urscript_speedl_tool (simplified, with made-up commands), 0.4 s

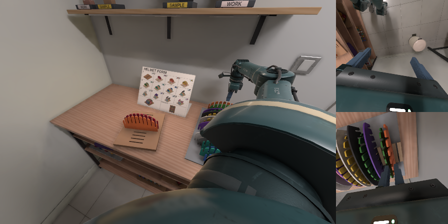R 392 422 630, 1 100 -1, 40 0 91, 13. L -404 127 -147, -1 100 0, -71 0 -71, 110. Base. Head -45 41. Camera 585, 0 65 76, 100 0 0

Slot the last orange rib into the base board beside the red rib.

right: speedl(in_tool([0.000, 0.000, 0.018, 0.00, 0.00, 0.00]), a=5)
right: rq_move(225)
left: speedl(in_tool([0.000, 0.000, 0.000, 0.00, 0.00, 0.00]), a=5)
left: rq_move(0)
set_base([0.000, 0.000, 0.000])
set_head([0.00, 0.00])
